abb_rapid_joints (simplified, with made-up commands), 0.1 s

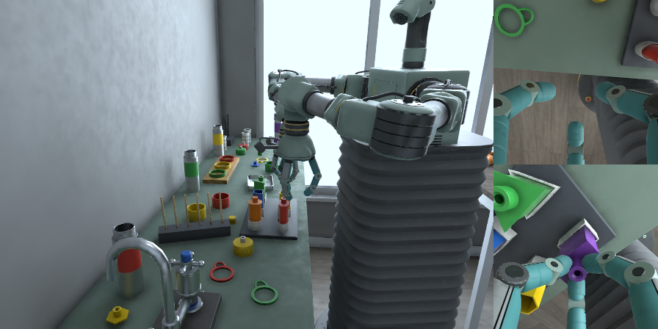R joints 95 29 -109 123 -123 88 61, 388 -99 114, 2 0 -100, -99 -15 -2, 12, tips 0 -13 145, 14 8 145, -12 8 145. L joints 91 54 -84 121 -126 117 -37, 418 250 210, 0 0 -100, 42 -91 0, 46, tips 0 31 146, 27 -16 146, -27 -16 146. Torso joints 409. Base. Camera 565 1055 546, -3 -95 -31, -100 4 -2
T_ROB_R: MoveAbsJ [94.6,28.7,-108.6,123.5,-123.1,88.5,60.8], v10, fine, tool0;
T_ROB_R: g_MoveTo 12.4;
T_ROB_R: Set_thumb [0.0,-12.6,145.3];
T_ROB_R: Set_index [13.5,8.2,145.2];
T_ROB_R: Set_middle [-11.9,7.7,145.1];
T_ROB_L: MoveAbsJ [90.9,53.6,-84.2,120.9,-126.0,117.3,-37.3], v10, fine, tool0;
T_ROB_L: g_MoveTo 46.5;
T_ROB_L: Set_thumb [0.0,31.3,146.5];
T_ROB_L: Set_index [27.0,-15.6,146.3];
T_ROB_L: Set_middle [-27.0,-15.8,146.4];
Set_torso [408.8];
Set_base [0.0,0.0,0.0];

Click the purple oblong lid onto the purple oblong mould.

T_ROB_R: MoveAbsJ [94.5,28.8,-108.7,123.5,-122.8,88.4,60.5], v30, fine, tool0;
T_ROB_R: g_MoveTo 0.0;
T_ROB_R: Set_thumb [0.0,-9.1,143.8];
T_ROB_R: Set_index [9.0,5.7,143.2];
T_ROB_R: Set_middle [-7.9,5.2,143.1];
T_ROB_L: MoveAbsJ [91.0,53.6,-84.1,120.9,-126.0,117.4,-37.3], v10, fine, tool0;
T_ROB_L: g_MoveTo 46.2;
T_ROB_L: Set_thumb [0.0,30.7,146.4];
T_ROB_L: Set_index [27.0,-15.7,146.3];
T_ROB_L: Set_middle [-27.0,-16.0,146.3];
Set_base [0.1,0.3,0.0];
